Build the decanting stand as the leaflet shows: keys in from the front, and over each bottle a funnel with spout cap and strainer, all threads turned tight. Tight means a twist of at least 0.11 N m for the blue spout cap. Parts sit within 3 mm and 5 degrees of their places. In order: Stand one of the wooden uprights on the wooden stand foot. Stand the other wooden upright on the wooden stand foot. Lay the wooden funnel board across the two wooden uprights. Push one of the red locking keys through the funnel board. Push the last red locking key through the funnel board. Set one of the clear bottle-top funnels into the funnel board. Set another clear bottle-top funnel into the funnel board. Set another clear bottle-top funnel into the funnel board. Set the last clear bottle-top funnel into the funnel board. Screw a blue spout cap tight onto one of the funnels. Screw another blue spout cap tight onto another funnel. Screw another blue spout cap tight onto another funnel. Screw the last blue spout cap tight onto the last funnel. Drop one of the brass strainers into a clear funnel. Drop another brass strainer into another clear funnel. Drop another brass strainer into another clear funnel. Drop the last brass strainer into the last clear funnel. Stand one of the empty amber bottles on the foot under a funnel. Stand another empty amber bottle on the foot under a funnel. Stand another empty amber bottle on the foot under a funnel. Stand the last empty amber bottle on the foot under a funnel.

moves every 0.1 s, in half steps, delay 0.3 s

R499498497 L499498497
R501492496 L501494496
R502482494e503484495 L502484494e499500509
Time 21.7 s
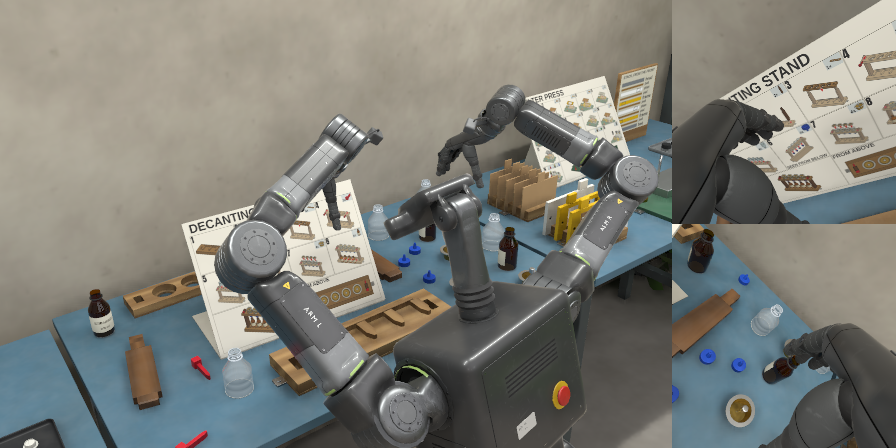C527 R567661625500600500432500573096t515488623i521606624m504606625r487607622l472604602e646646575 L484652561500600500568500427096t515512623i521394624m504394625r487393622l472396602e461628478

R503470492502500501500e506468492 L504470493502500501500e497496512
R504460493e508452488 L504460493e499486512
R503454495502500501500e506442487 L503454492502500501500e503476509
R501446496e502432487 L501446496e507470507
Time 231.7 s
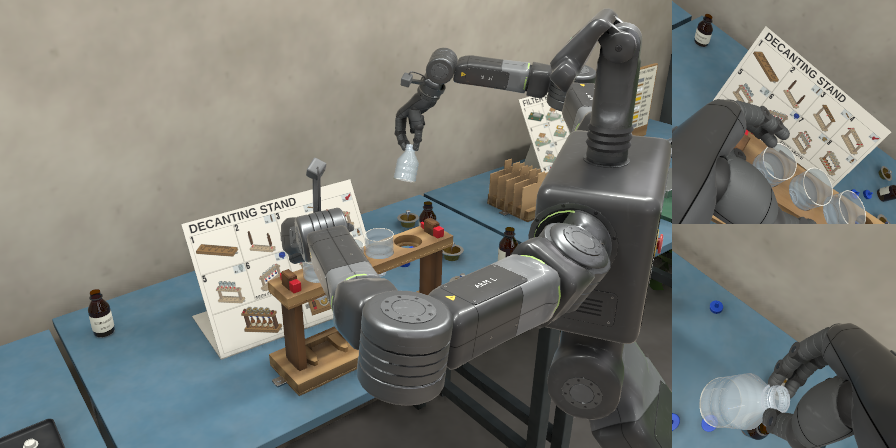C527 R541652661502597474438522575016t515530624i524562625m506561626r490543556l478542551e630610632 L489637519545540580589475462078t515500624i523407626m506406626r490460566l478461560e514610396

R475450410475498513500 L514500524520494481500
R472462404473498513500 L515500526520494481500
R470474401474498515500 L517502525520496481500
R469486399474498515500 L519500524520496481500
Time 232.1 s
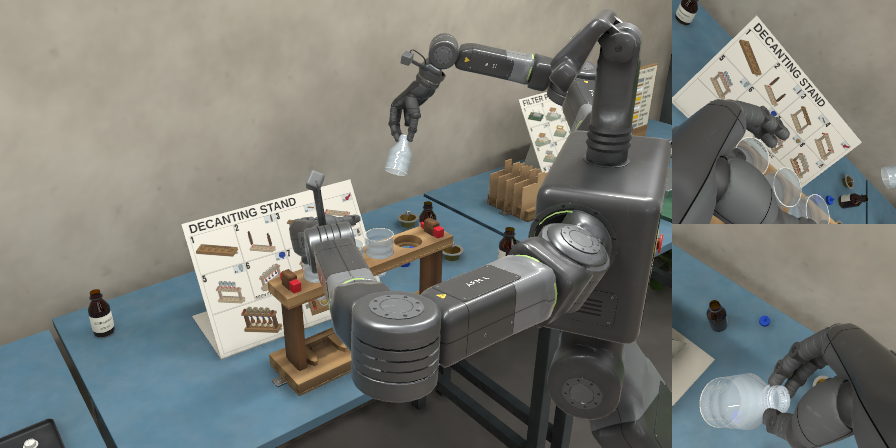C527 R535640643494591459435527571016t515530624i524562625m506561626r490543556l478542551e630607632 L492637524546522586587469461078t515500624i523407626m506406626r490460566l478461560e511611398

R470496396474498515500 L514500520518494482500
R469498395472498516500e500500500 L507498510
R469500395472498516500 L502498504504498496500
R469500399474498515500
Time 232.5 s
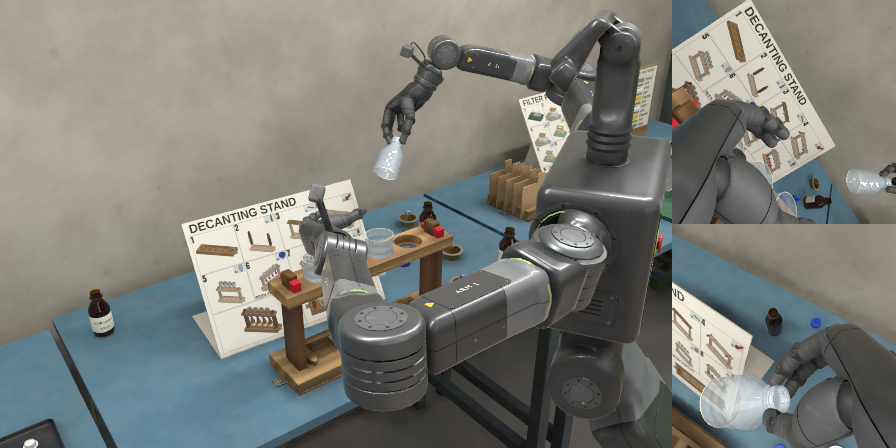C527 R529635622485581443431533565016t515530624i524562625m506561626r490543556l478542551e630608632 L496636530546504589584464459078t515500624i523407626m506406626r490460566l478461560e508616401

R469504399474498515500
R468502397474498515500
R471502398474498515500
R471502398474498515500 L501498497
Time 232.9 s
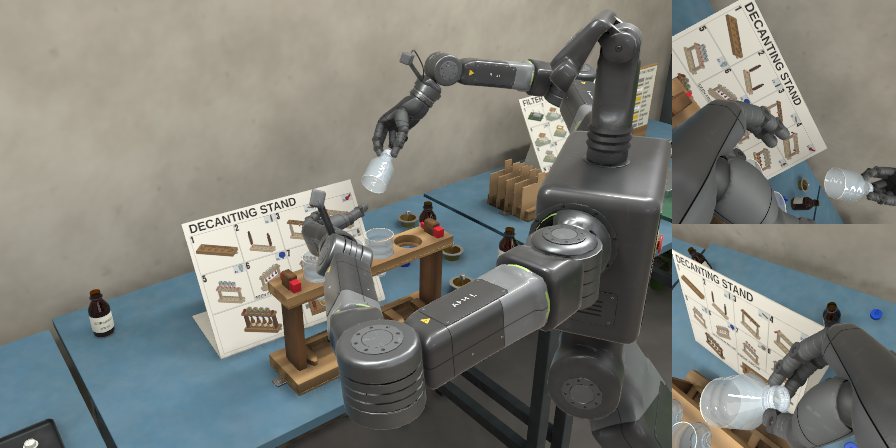C527 R522635600478567429426536557016t515530624i524562625m506561626r490543556l478542551e629608632 L496636531544500590583462459078t515500624i523407626m506406626r490460566l478461560e508623401

R471504398472498516500e464502500
R470502401474498515500e460500500
R473502411478498513500e457500499
R480502429483498511500e460496496
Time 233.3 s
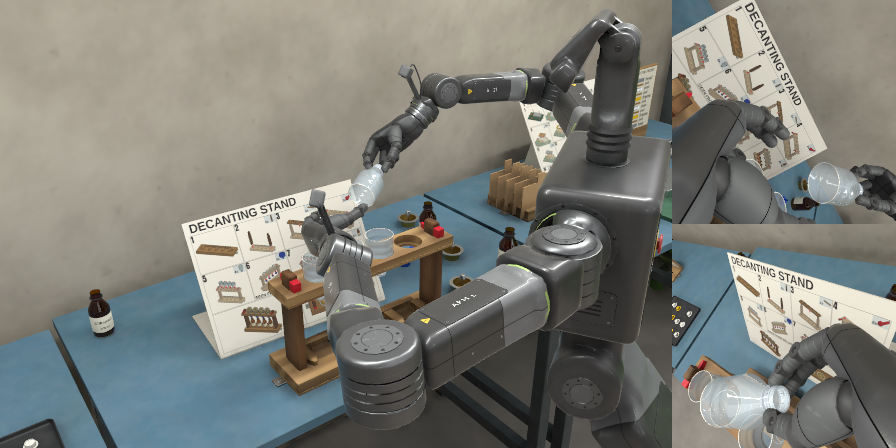C527 R515635578473550418422538549016t515530624i524562625m506561626r490543556l478542551e623610632 L496636531544500590583462459078t515500624i523407626m506406626r490460566l478461560e508623401

R486500449487500509500e472500498
R494500474e483500497
hold
R503500501500500500500
